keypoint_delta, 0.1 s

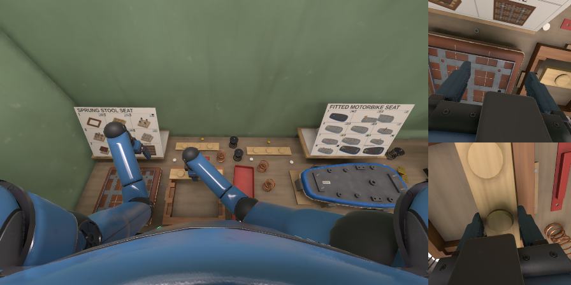R -99 832 314, 0 100 0, 2 0 100, 57. L -385 723 365, 0 100 0, 100 0 0, 94. Base. Head 0 58. Camera 933, 0 85 53, 100 0 0

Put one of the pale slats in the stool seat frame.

R500501500500501510500501490 L500500500 B500500500
